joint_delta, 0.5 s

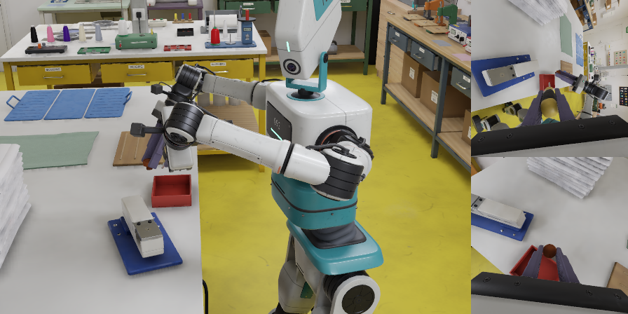R joints 95 44 -72 121 -103 91 59, 481 -125 113, 49 15 -86, 29 -96 0, 33. L joints 123 59 -102 86 -28 79 31, 469 174 252, 2 -81 -59, 1 -59 81, 29. Torso joints 394. Base. Camera 646 1449 791, -23 -89 -39, -97 26 -1

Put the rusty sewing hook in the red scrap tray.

R529531531674572545648487 L499504499506498495501481 T503 B500500500
